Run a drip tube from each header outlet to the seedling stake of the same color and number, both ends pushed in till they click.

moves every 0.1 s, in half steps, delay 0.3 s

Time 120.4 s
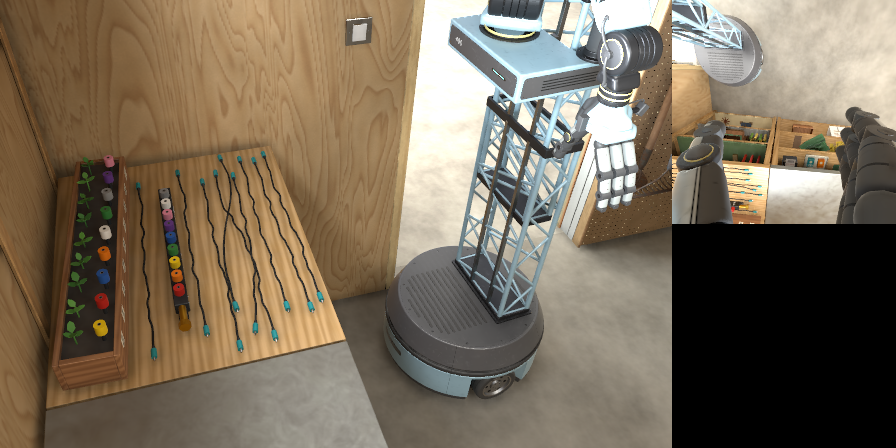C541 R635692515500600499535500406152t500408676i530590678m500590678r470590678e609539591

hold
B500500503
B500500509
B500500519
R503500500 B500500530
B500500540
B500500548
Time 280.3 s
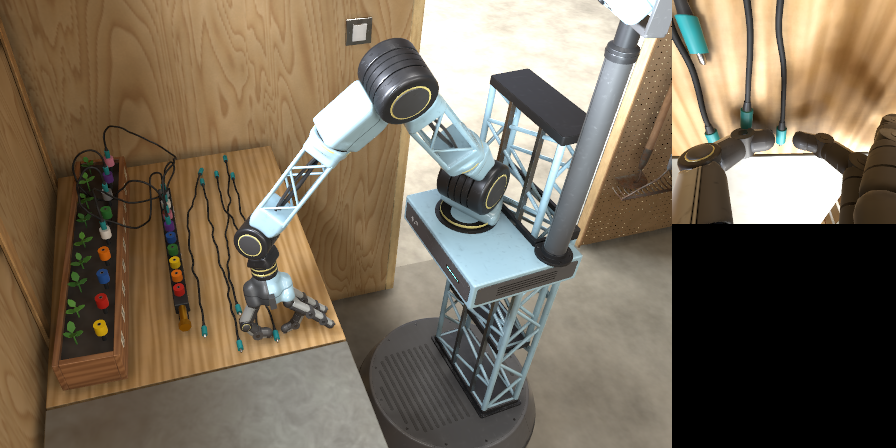C541 R470794489511598482596494528020t500477658i530623659m500521660r470625657e529632500

Rt500500501i500502498m500499500
Rt500503502m500495500
hold
Rm500496501
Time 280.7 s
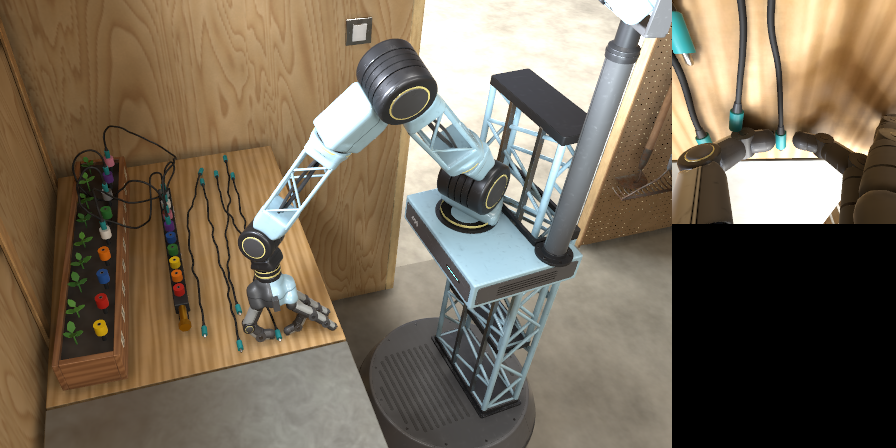C541 R470795489511598482596495528020t500478656i530623659m500521660r470625657e529632500

Rt500502502m500496501
Rt500502502m500495501
Rt500503501m500495500
Rt500502499i500502498m500493496r500499501
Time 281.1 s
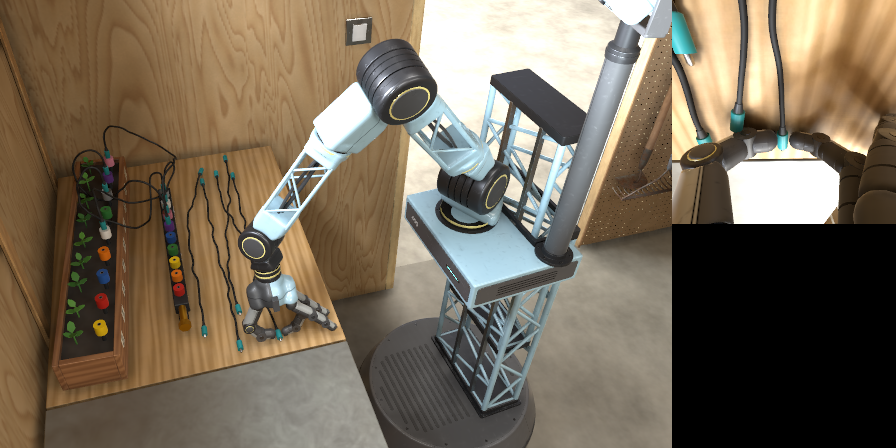C541 R470795489510598482596495528012t500480656i530622659m500516660r470625657e529632500

Rt500512493i500499501m500479486r500494505
Rt500520488i500496504m500468475r500493506
Rt500521487i500492506m500466472r500492506
Rt500523487i500491507m500465473r500492506
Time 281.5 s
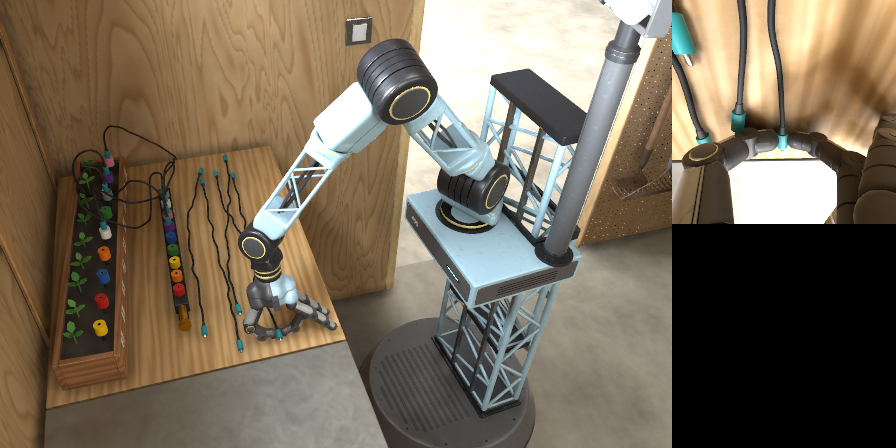C541 R470795489511598483596495528008t500482656i530622660m500513659r470624657e529632500

Rr500492506
Ri500492506r500492505
Rt500522486m500465472r500492505
R500504500i500492506r500492505
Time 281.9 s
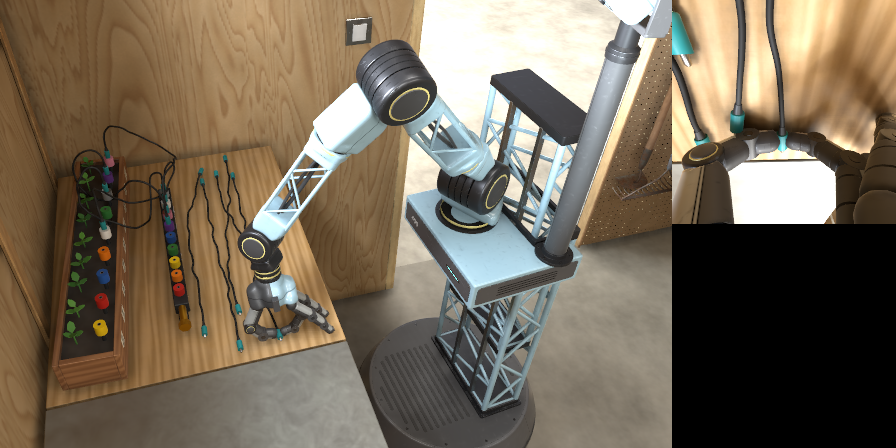C541 R471795490511598483596494528005t500483655i530619662m500511658r470615664e529632500

R500498500r500492505
R501488499i500492506r500492504
R501466499497500503500i500492506m500464471r500493503
R500444500496498504500t500521487i500494504m500466473r500494503
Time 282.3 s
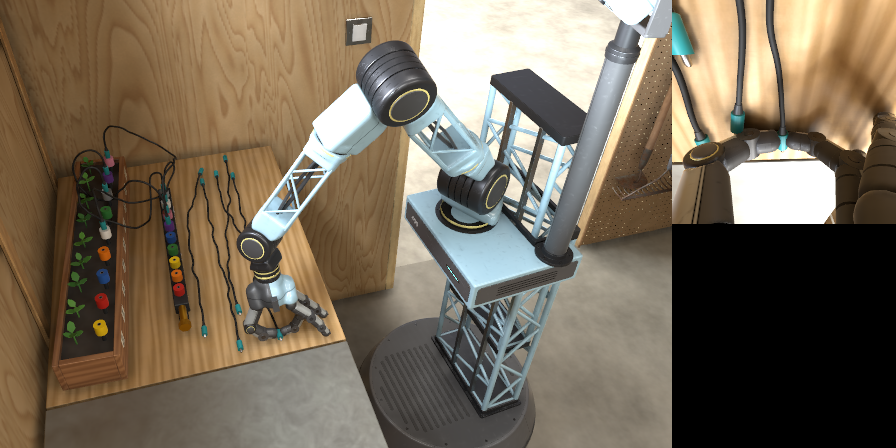C541 R471795490512598483596493528005t500484656i530617664m500512659r470604671e529632500

R506418503494492508500t500518489i500495503m500470477r500492503
R508400503491488511500t500515491i500494504m500474482r500491504
R515392505489484515500t500512493i500493504m500478486r500492503e584436562
R518394505488480516500t500513493i500496502m500477485r500498501e586440568
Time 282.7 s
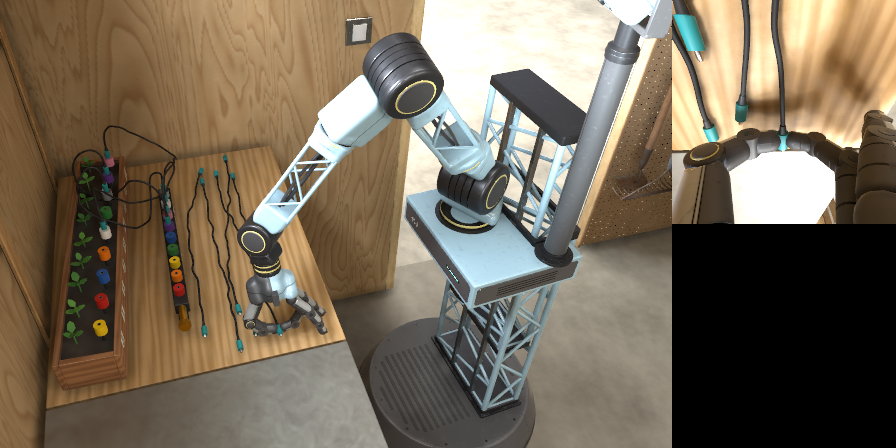C541 R471786490510598481596496529005t500484656i530608670m500512659r470596676e536625505

R521396502488478516500t500516490i500501499m500473481r500502499
R520396504486478518500t500518489i500501499m500470478r500505498
R520398504488478519500t500520486i500499500m500467474
R518398499488478519500t500523484m500465470r500504499
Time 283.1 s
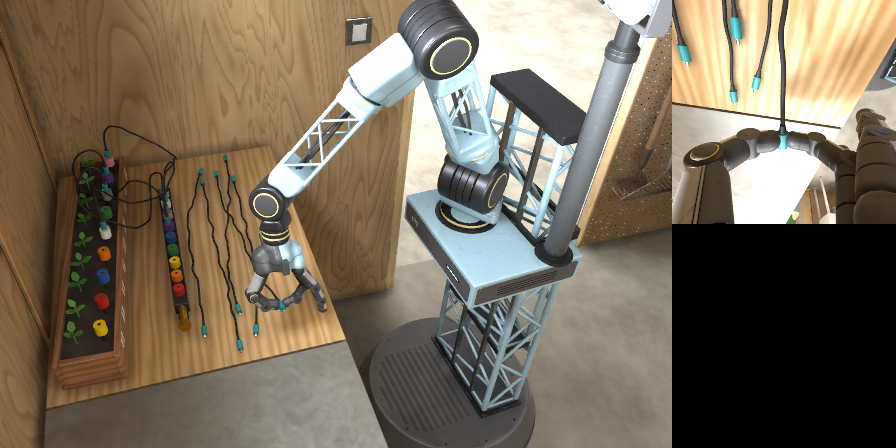C541 R474764490502597474591509541005t500483656i530601674m500512660r470588679e554612521

R514396501489476521500i500497501r500502499
R506392503489476524500t500524484i500497501m500463470
R491396505489476526500i500496502
R469410504492476529500i500496502r500501500
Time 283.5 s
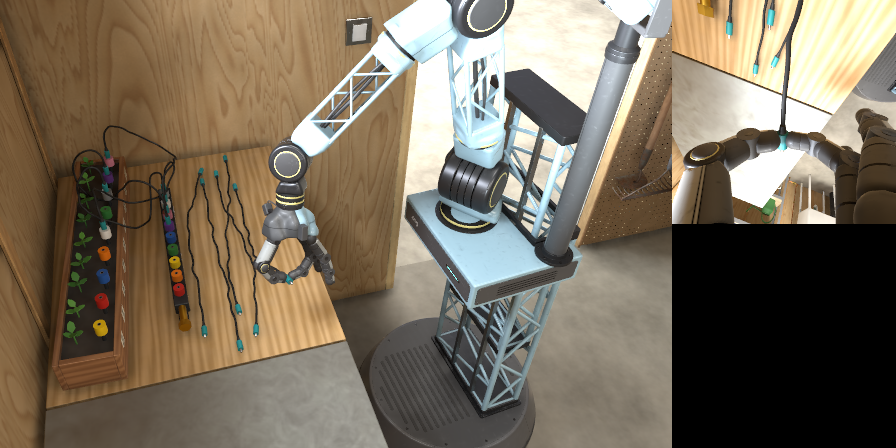C541 R478742490493594465581526553005t500484656i530600674m500512659r470594677e571604542

R442438504497476530500
R414470503503480530500
R394496502507484531500
R387514503510488532500
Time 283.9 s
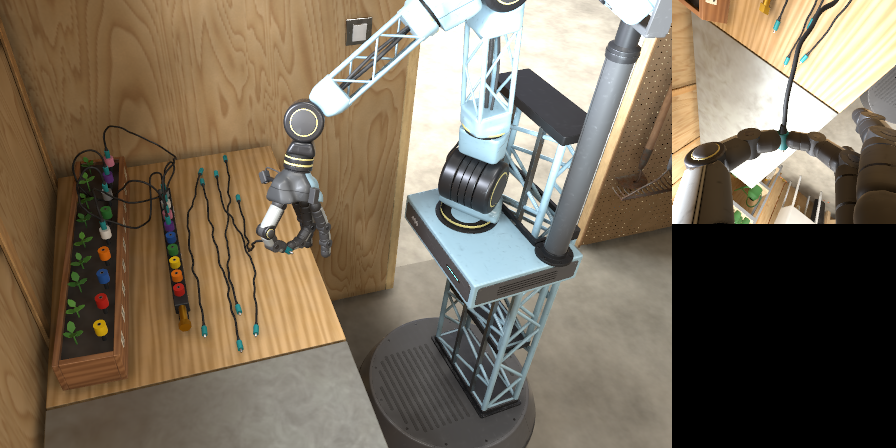C541 R474722491481588457563544564004t500484657i530596676m500512660r470595676e580602555

R389524503513490529500
R389530503514492528500
R389532503516494529500
R389532503517496531500
